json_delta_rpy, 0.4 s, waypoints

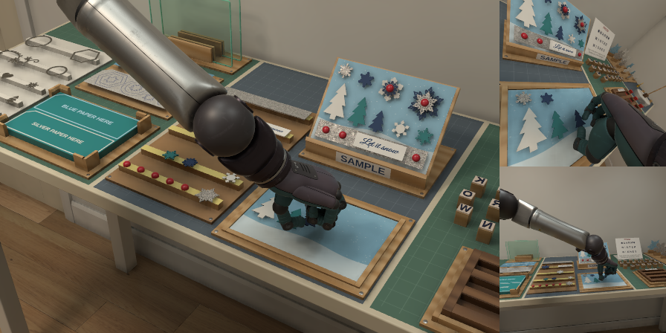R 298 -539 19, 2 -4 -100, 39 -92 5, 6, tips 18 32 106, 18 62 109, 7 44 66, -10 42 59, -22 41 53. Base. Camera -425 -612 644, 80 18 -58, 21 -98 -2

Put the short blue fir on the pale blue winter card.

{"arm": {"position": {"x": -0.3, "y": -0.1, "z": -14.8}, "rotation": {"roll": 0.0, "pitch": 0.1, "yaw": 1.0}, "grip": 0.04, "thumb": {"thumb_x": -0.1, "thumb_y": 1.3, "thumb_z": -0.9}, "index": {"index_x": 0.6, "index_y": -3.8, "index_z": -1.6}, "middle": {"middle_x": 0.0, "middle_y": 0.1, "middle_z": 0.0}, "ring": {"ring_x": -0.1, "ring_y": 0.7, "ring_z": 0.2}, "little": {"little_x": 0.5, "little_y": 0.3, "little_z": -0.3}}, "base": {"forward": -0.6, "left": 0.2, "turn_left": 0.0}}
